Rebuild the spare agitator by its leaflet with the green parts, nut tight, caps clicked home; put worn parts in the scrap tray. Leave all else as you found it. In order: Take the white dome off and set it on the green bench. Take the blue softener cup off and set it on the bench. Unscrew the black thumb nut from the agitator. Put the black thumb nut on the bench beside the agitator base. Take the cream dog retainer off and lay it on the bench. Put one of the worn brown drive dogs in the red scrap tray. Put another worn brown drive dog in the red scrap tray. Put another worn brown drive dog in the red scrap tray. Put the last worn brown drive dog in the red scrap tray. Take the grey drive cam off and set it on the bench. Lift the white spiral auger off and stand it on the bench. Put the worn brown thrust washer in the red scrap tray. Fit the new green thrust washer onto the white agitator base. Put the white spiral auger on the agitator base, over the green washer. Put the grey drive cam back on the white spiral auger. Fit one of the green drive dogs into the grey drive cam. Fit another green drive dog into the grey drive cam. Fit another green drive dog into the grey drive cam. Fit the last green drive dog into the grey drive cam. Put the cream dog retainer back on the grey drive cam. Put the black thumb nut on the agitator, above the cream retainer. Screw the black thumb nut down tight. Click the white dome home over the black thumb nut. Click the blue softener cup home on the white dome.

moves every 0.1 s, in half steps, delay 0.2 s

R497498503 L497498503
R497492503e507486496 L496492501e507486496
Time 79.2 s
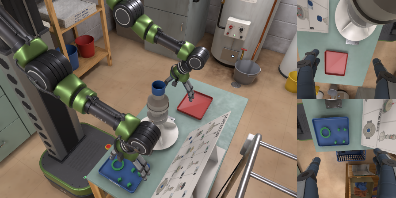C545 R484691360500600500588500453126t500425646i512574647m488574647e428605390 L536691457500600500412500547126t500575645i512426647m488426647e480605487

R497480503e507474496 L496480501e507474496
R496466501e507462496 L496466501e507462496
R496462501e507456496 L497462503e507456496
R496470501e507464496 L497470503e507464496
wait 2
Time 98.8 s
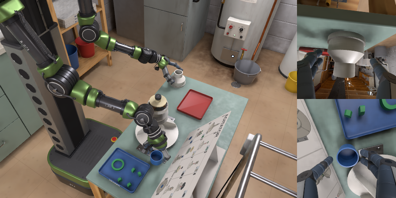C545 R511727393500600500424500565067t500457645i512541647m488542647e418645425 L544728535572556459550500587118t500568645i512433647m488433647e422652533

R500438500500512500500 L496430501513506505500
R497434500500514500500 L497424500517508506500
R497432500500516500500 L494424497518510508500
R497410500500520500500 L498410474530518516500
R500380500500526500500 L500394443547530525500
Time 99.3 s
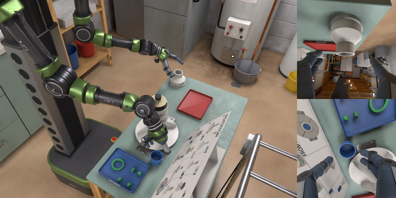C545 R511715393500600500429500570067t500457645i512541647m488542647e415646425 L543715536569561461552496585118t500568645i512433647m488433647e415651533

R500354500500532500500 L506380408561542534500
R500340503501536501500 L505376384565548538500
R498346513501538501500 L504376371563554543500
R499356528501538501500 L505378366559556547500
R499378550500538503500 L505380369553560549500
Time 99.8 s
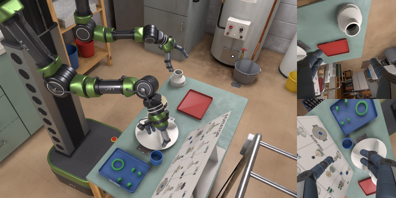C545 R511693393501600500442501581067t500457645i512541647m488542647e417646426 L543696524551581471569482570118t500568645i512433647m488433647e417651535

R501400575500538503500 L504384371547560552500
R501426602500538503500 L503410394540554547500
R500450627500538500500 L504446421529544541500
R501468643500536500500 L501476453518530529500
R500478649500534500500
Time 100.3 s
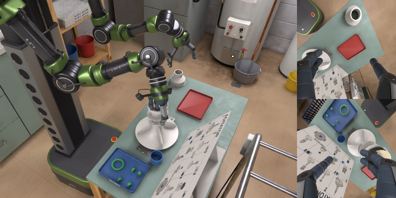C545 R512668406500600500468500595067t500457645i512541647m488542647e424643429 L544673498510599494596492527118t500568645i512433647m488433647e444650528

R500492625500530500500 L498496491504508507500
R500510592501526501500
R499516552
R497514524501510501500
hold
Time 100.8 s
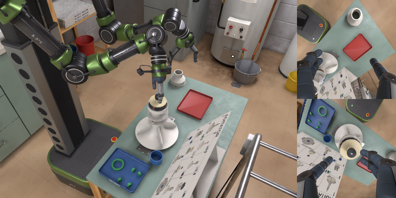C545 R512666431501600500489500599067t500457645i512541647m488542647e429640438 L544671494500600500599500517118t500568645i512433647m488433647e453648523

hold
hold
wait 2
R497506500t500505500i500495500m500495500
R497514500
R497522500t500505500i500495500m500495500
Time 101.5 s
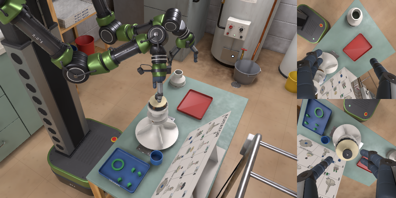C545 R512667433500600500492500600067t500457645i512541647m488542647e430640439 L544671494500600500599500517118t500568645i512433647m488433647e453648523

R499526501t500505500i500495500m500495500
R499528501t500505500i500495500m500495500
R499524501t500505500i500495500m500495500
R497516500t500505500i500495500m500495500
Rt500504500i500495500m500495500
